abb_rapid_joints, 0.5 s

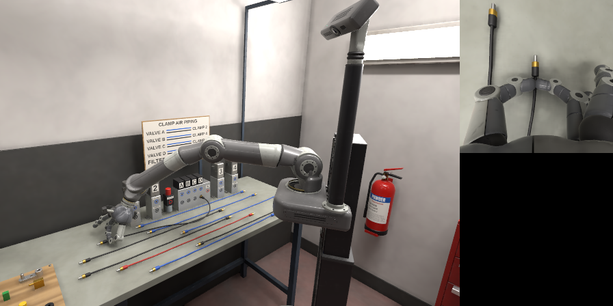R joints -15 77 -4 47 -134 -40 -151, 872 266 12, 35 37 -86, 84 -52 12, 0, tips 0 -13 158, 30 113 166, 0 7 161, -30 113 167. Torso joints 881. Base. Camera 46 1106 720, 29 -92 -27, -95 -30 2
MoveAbsJ [-14.6,76.6,-4.0,47.5,-133.9,-39.9,-151.4], vmax, fine, tool0;
g_MoveTo 0.0;
Set_thumb [0.0,-13.3,157.7];
Set_index [30.3,112.8,166.0];
Set_middle [0.0,7.4,160.9];
Set_ring [-30.3,112.9,166.9];
Set_torso [881.1];
Set_base [0.0,0.0,0.0];

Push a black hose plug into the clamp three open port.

MoveAbsJ [-14.9,72.1,-4.6,50.4,-133.5,-41.9,-150.0], vmax, fine, tool0;
Set_thumb [0.0,-2.3,151.8];
Set_index [30.3,97.6,174.4];
Set_middle [0.0,-11.5,149.1];
Set_ring [-30.3,104.7,172.5];
